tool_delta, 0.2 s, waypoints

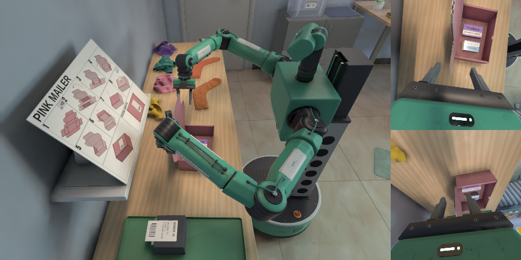R -95 745 984, -6 91 -42, 100 2 -10, 50. L -119 710 629, 0 90 44, 100 5 -9, 75. Base. Camera 1734, -3 70 72, 100 5 0

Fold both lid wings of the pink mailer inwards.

R500500500 L472496524499505499497
